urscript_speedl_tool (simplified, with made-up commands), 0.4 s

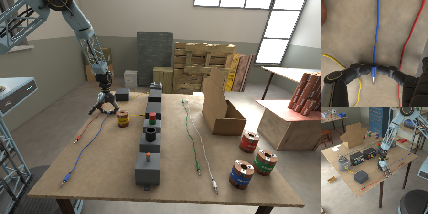R -356 577 971, 0 100 -1, -100 0 3, 17, tips 0 -21 157, 30 124 157, 0 19 159, -30 124 157. Base. Camera 1360, 2 46 89, 100 -4 0

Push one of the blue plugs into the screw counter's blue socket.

speedl(in_tool([0.000, 0.000, 0.000, 0.00, 0.00, 0.00]), a=5)
rq_move(244)
set_thumb([0.000, 0.010, 0.001])
set_index([0.000, 0.000, 0.000])
set_middle([0.000, -0.012, 0.000])
set_ring([0.000, 0.000, 0.000])
set_base([0.000, 0.000, 0.000])
